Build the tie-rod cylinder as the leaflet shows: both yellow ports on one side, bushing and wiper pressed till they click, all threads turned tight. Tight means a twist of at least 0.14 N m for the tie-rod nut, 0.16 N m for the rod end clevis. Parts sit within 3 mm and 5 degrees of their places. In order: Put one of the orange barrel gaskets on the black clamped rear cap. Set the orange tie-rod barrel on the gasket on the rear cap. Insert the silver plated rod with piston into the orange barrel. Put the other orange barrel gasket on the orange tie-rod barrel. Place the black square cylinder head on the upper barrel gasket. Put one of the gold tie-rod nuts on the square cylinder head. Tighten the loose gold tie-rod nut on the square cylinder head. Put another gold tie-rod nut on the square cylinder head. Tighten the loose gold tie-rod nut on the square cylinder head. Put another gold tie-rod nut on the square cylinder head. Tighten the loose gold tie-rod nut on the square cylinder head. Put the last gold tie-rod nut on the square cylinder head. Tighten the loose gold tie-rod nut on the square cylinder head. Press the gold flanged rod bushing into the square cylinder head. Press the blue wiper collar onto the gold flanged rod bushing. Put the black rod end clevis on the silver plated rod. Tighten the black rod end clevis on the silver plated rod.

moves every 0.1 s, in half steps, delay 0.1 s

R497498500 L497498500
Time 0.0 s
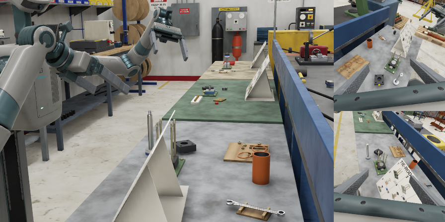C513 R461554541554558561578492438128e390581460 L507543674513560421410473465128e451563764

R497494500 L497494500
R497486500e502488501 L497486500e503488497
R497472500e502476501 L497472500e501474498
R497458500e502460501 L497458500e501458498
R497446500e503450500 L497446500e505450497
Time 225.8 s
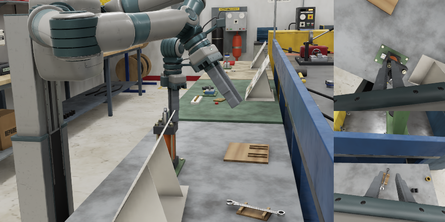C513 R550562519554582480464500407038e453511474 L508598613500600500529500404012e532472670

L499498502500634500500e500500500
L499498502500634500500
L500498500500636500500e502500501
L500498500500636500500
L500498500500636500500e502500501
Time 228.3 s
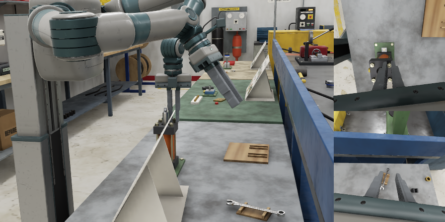C513 R550562519554582480464500407038e453511474 L508598613500600500598500482012e532473671

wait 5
L499498504
hold
hold
L499498504500500500510
L499498504500500500506
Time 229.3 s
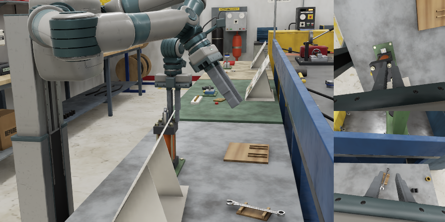C513 R550562519554582480464500407038e453511474 L508598613500600500596500471012e533473671

hold
hold
L499498502500476500500e498498496
L499498502500434500500
L497498503500396500500e498500496
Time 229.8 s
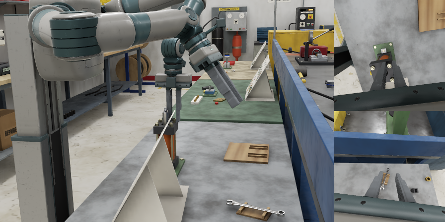C513 R550562519554582480464500407038e453511474 L508598614500600500598500479018e533473671

L497498503500376500500
L497498503500372500500e500502497
L497498503500370500500
L499498502500370500500e501502498
L499498502500370500500
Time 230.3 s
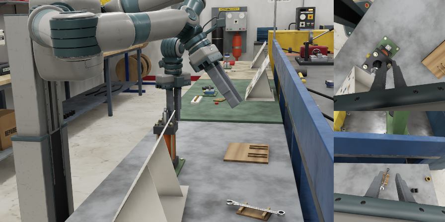C513 R550562519554582480464500407038e453511474 L508598614500600500574500567018e532472671

L499500502500370500500e502500501
L497500503500370500500
L497498503500372500500
L497498503500372500500e502502501
L497498503498370499500
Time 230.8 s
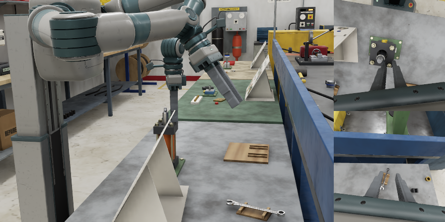C513 R550562519554582480464500407038e453511474 L508598614500600500483500599018e532473671

L499498502498370499500e500500500
L499498502500370500500
L499498502500370500500e502502501
L497500503500370500500
L497500503498372499500e502502501
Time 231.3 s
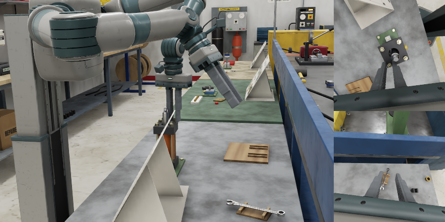C513 R550562519554582480464500407038e453511474 L508598614500600500408500538018e532473671

L497500503498372499500e502502501
L499498502498370499500
L499498502500370500500e502502501
L497498503500370500500
L497498503500370500500e500500500
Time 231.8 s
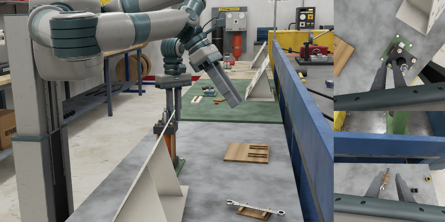C513 R550562519554582480464500407038e453511474 L508598614500600500418500442018e533473671

L497498503500370500500
L499498502500372500500e500500500
L499498502500372500500
L499500502500394500500
L497500503500436500500
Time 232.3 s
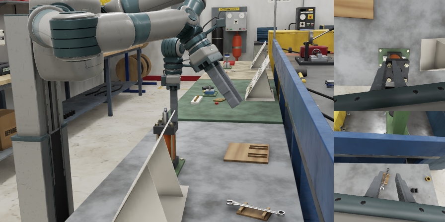C513 R550562519554582480464500407038e453511474 L508598614500600500504500400018e533473671

hold
hold
L497498503498500499482
hold
hold
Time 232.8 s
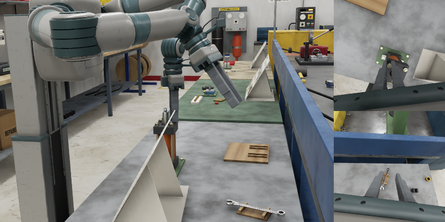C513 R550562519554582480464500407038e453511474 L508598614500600500523500403012e533473672

hold
L497498503500524500500e498500493
L497498503500568500500
L497498503500606500500e500500497
L497498503500626500500
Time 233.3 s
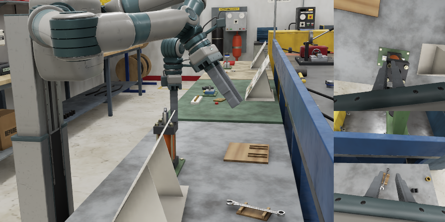C513 R550562519554582480464500407038e453511474 L508598614500600500498500400012e533473671

L497498503500630500500e500500497
L497498503500632500500
L497498503500632500500e500500497
L497498503500632500500
L497498503500630500500e500502500
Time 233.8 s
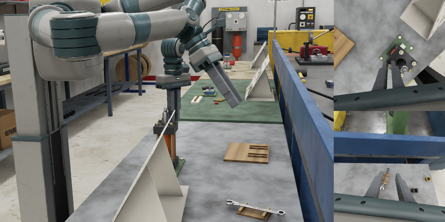C513 R550562519554582480464500407038e453511474 L508598614500600500414500449012e533473671

L497498503500630500500
L497498503500630500500e500500500
L497498503500632500500
L497498503500632500500e500500497
L497498503500632500500
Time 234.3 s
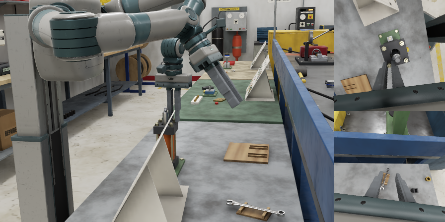C513 R550562519554582480464500407038e453511474 L508598614500600500411500546012e532473671

L497498503500632500500e502500501
L497498503500632500500
L497498503500632500500e502500501
L497498503500632500500
L497498503500630500500e500496500
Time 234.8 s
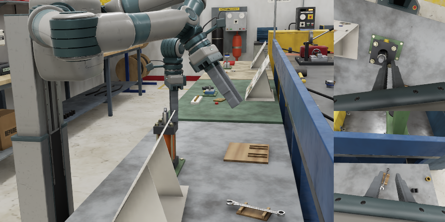C513 R550562519554582480464500407038e453511474 L508598614500600500493500600012e533473671

L497498503500630500500
L497498503500632500500e500498500
L497498503500632500500
L497498503500632500500e500500500
L497498503500630500500
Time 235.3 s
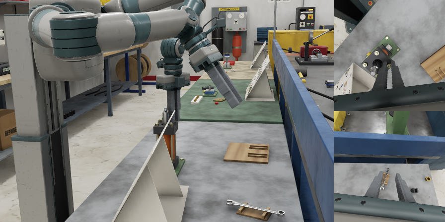C513 R550562519554582480464500407038e453511474 L508598614500600500581500558012e532472670

L497498503500632500500e502500501
L497498503500632500500
L497498503500608500500
L497498503500564500500
Le498498496
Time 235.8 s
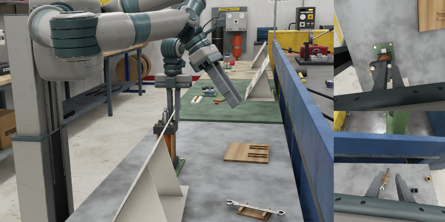C513 R550562519554582480464500407038e453511474 L508598614500600500595500469012e533473671

hold
hold
hold
L497498503500500500510
L497498503500500500506
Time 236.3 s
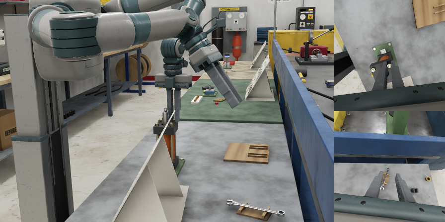C513 R550562519554582480464500407038e453511474 L508598614500600500593500463012e532472670

hold
L499498502
L499498502500476500500
L499498502500432500500
L499498502500394500500e502504501
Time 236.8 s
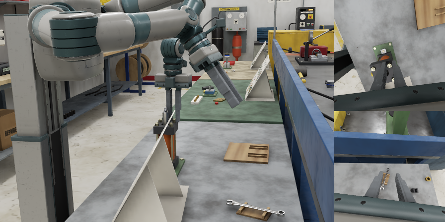C513 R550562519554582480464500407038e453511474 L508598614500600500596500471018e532472670

L500500503500376500500
L500500503500372500500e502502501
L497498503500372500500
L497498503500370500500
L497498503500370500500e500502500
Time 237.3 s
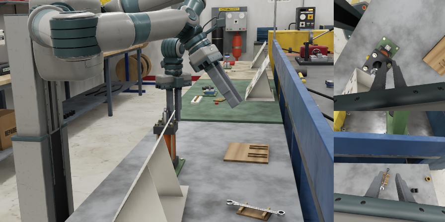C513 R550562519554582480464500407038e453511474 L508598614500600500579500561018e532472670

L497500503500370500500
L499498502500370500500
L499498502500370500500e502502501
L499498502498370499500
L497498503498372499500
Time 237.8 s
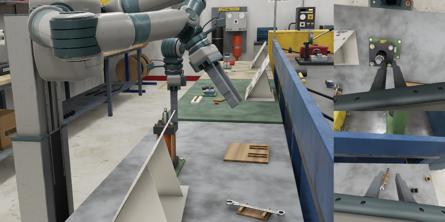C513 R550562519554582480464500407038e453511474 L508598614500600500490500600018e532473671

L497500503500372500500e502504501
L497500503500370500500
L497498503500370500500e500502497
L497498503500370500500
L499498502498372499500e502502501
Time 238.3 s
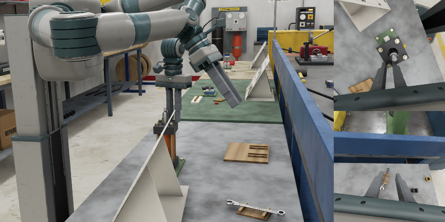C513 R550562519554582480464500407038e453511474 L508598614500600500411500545018e532473671

L499500502498370499500
L499498502500370500500e502502501
L497498503500370500500
L497498503500372500500e500500500
L497500503498372499500
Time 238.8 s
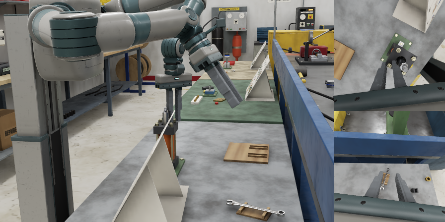C513 R550562519554582480464500407038e453511474 L508598614500600500414500449018e533473671

L499498502500370500500e500502500
L499498502500370500500
L499498502500370500500
L497500503500394500500e501502498
L497498503500438500500
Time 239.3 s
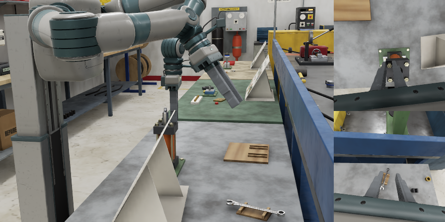C513 R550562519554582480464500407038e453511474 L508598614500600500497500400018e533473671

hold
hold
L497500503498500499482
hold
L497500503500500500500
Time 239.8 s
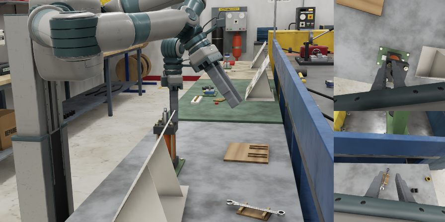C513 R550562519554582480464500407038e453511474 L508598614500600500515500401012e533473671

hold
L497498503500524500500
L497500503500566500500
L497500503500604500500e502504501
L497500503500622500500
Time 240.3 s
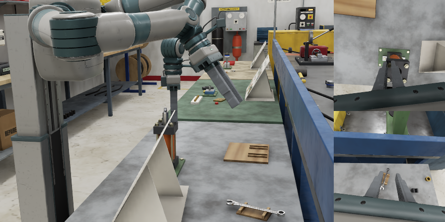C513 R550562519554582480464500407038e453511474 L508598614500600500491500400012e533473671

L499500502500628500500e500500497
L499500502500630500500
L499500502500630500500e500500497
L499500502500630500500
L499500502498630499500e500500500
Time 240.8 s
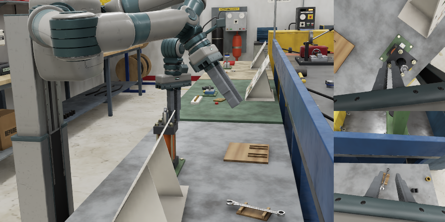C513 R550562519554582480464500407038e453511474 L508598614500600500412500453012e533473671

L497500503498630499500
L497500503500628500500
L497500503500628500500e501504498
L497500503500630500500
L497500503500630500500e500500497
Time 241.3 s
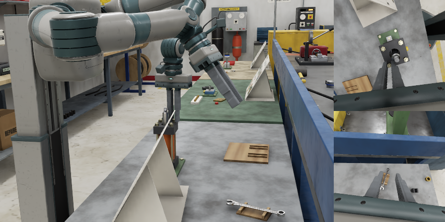C513 R550562519554582480464500407038e453511474 L508598614500600500413500550012e533473671

L497500503500630500500
L497500503500630500500e500500497
L497500503500630500500
L497500503500628500500
L497500503500628500500e502502501
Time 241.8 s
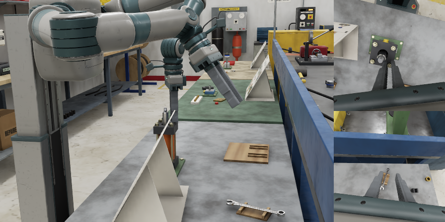C513 R550562519554582480464500407038e453511474 L508598614500600500496500600012e532472670

L497500503500630500500
L497498503500630500500e500500497
L497498503500630500500
L497500503500630500500e500500497
L497500503500630500500
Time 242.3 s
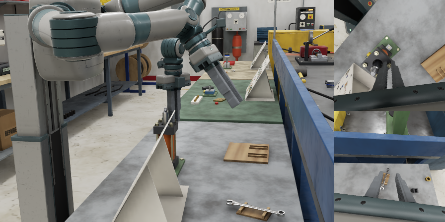C513 R550562519554582480464500407038e453511474 L508598613500600500582500557012e532472671

L497500503500628500500
L497500503500628500500e502500501
L497500503500606500500
L497498503500564500500
hold
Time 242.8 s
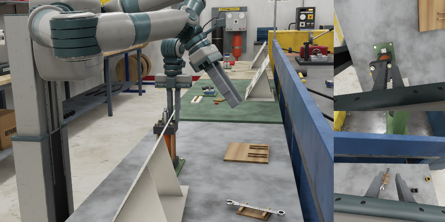C513 R550562519554582480464500407038e453511474 L508598613500600500595500469012e532472670

hold
hold
hold
L497498503500500500510
L497498503500500500506
hold
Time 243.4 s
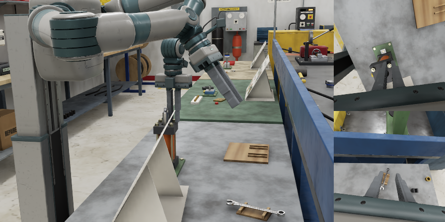C513 R550562519554582480464500407038e453511474 L508598614500600500593500463022e532472670

hold
L500500503500476500500
L500500503500432500500
L499500502500396500500e502500501
L499498502500376500500
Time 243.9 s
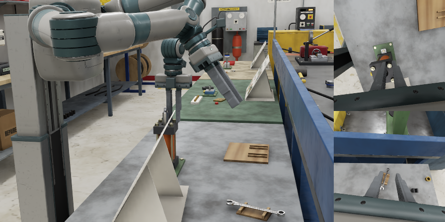C513 R550562519554582480464500407038e453511474 L508598614500600500598500478018e532473671

L497498503500372500500
L497498503500370500500e500502500
L497498503500370500500
L499498502500370500500
L499498502500370500500e502502501
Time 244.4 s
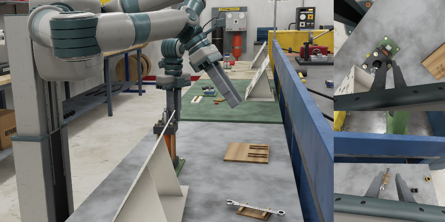C513 R550562519554582480464500407038e453511474 L508598614500600500572500569018e532472670

L497500503500372500500
L497500503500372500500
L497500503500370500500e502504501
L499498502500370500500
L499498502500370500500
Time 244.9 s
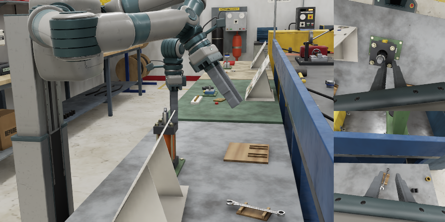C513 R550562519554582480464500407038e453511474 L508598614500600500481500598018e533473671

L499498502500370500500e502504501
L497498503500370500500
L497498503498372499500
L497498503498372499500e502502501
L497500503500370500500
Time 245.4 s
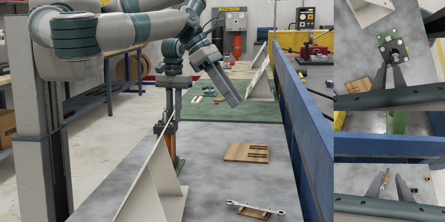C513 R550562519554582480464500407038e453511474 L508598614500600500407500536018e533473671

L497500503500370500500e501502498
L499500502500370500500
L499498502500370500500e500502500
L499498502500370500500
L497498503500370500500e500502500
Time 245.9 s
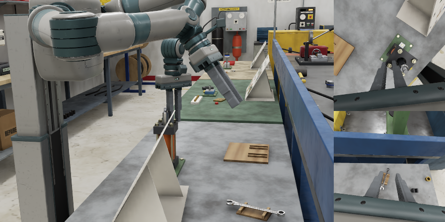C513 R550562519554582480464500407038e453511474 L508598614500600500420500440018e533473671

L497498503500372500500
L497498503500372500500
L499498502500394500500e501504498
L499500502500436500500
hold
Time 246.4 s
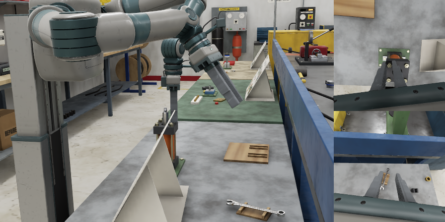C513 R550562519554582480464500407038e453511474 L508598614500600500504500400018e533474672

hold
L497498503500500500482
hold
hold
hold
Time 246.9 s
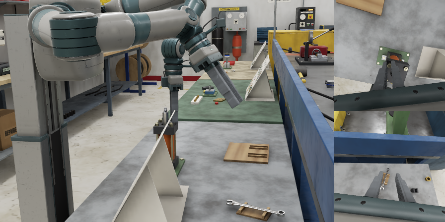C513 R550562519554582480464500407038e453511474 L508598614499600500515500401012e533474671

L497498503498524499500
L497498503498568499500
L497498503500604500500e500500497
L497498503500624500500
L497498503498628499500e497498495
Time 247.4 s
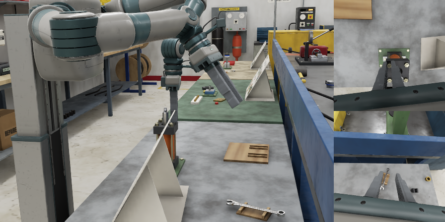C513 R550562519554582480464500407038e453511474 L508598614500600500482500402012e533474671

L497498503498630499500
L497498503500630500500
L497498503500630500500e502502501
L497498503500628500500
L497498503500628500500e500498497
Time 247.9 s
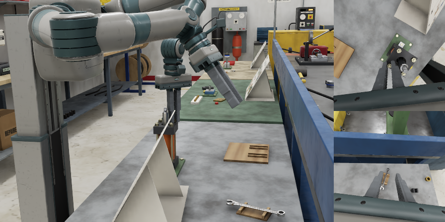C513 R550562519554582480464500407038e453511474 L508598613500600500407500463012e533473671

L497498503500628500500
L497498503500630500500e500498500
L497498503500630500500
L497498503500630500500e500500500
L497498503500630500500
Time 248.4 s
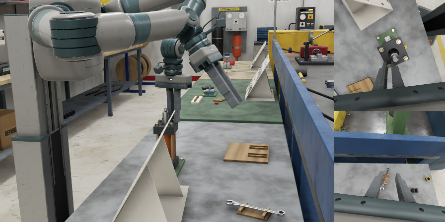C513 R550562519554582480464500407038e453511474 L508598613500600500419500558012e533473671

L497498503500630500500e500500497
L497498503500630500500
L497498503500630500500e500500497
L497498503500628500500
L499498502500628500500e500498500
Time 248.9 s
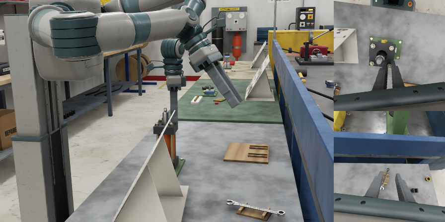C513 R550562519554582480464500407038e453511474 L508598614500600500506500600012e533473670

L499498502500630500500
L499498502500630500500e500498500
L499498502500630500500
L499498502498630499500e500500500
L499498502498630499500
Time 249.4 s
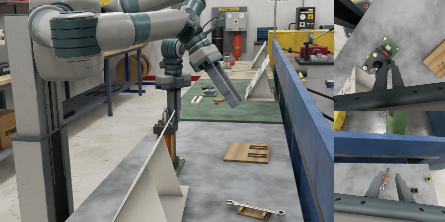C513 R550562519554582480464500407038e453511474 L508599614500600500587500549012e532472670

L499498502500630500500
L499498502500604500500e502500501
L497498503500562500500
hold
hold
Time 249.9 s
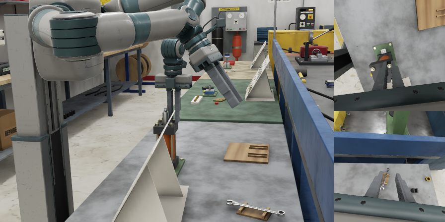C513 R550562519554582480464500407038e453511474 L508599614500600500594500466012e532472670

hold
hold
L499498502500500500510
L499498502500500500506
hold
hold
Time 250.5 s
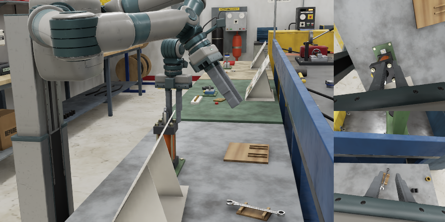C513 R550562519554582480464500407038e453511474 L508598613500600500593500464018e532472670

L497498503500476500500
L497498503498434499500
L497498503498396499500e500502500
L497500503500376500500e511524518
L497498503500372500500
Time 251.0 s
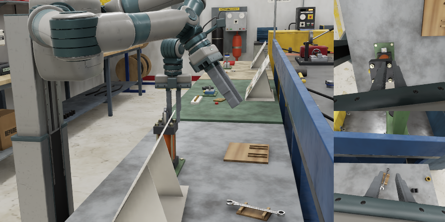C513 R550562519554582480464500407038e453511474 L508598613500600500600500496018e532472670

L499500504500370500500
L500498503500370500500
L499500502499370502500
L497498503500370500500
L496498502500370500500e505510507
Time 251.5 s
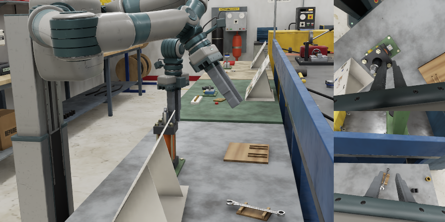C513 R550562519554582480464500407038e453511474 L508598614500600500557500582018e534477674

L497498503500372500500
L499500502498372499500e502504501
L499500502498370499500
L497498503500370500500e502506504
L497498503500370500500
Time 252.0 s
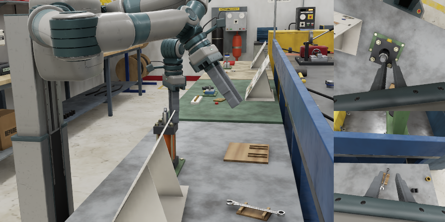C513 R550562519554582480464500407038e453511474 L508599613500600500461500592018e535478674

L497498503500370500500e503508505
L499498502498370499500
L499498502498370499500e503508505
L499500502500372500500
L497500503500372500500e503510503
